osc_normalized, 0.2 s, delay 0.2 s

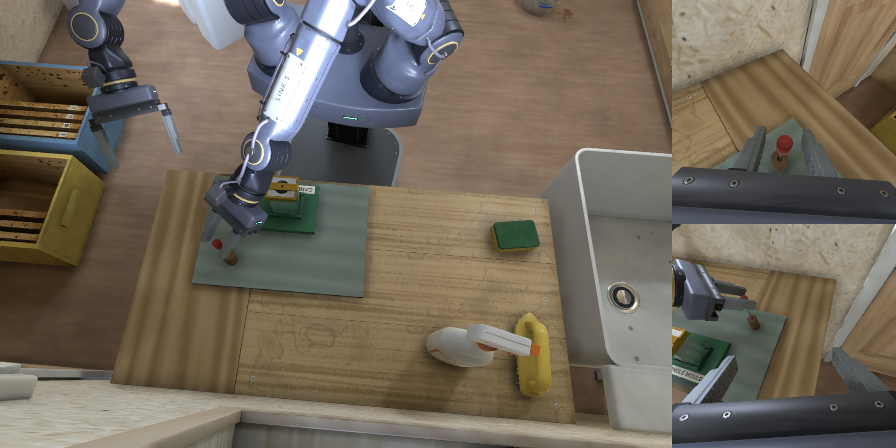R 495 -279 986, 64 38 -67, 51 -86 0, 110. L 612 -112 908, 66 -36 -66, -49 -87 0, 41. Base. Camera 791 171 1647, -36 -8 -93, -25 97 1

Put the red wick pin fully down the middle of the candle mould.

[0.000, 0.000, 0.000, 0.000, 0.000, 0.000, -1.00, 0.000, -0.003, 0.001, 0.000, 0.000, 0.000, 0.79, 0.000, 0.000, 0.000]
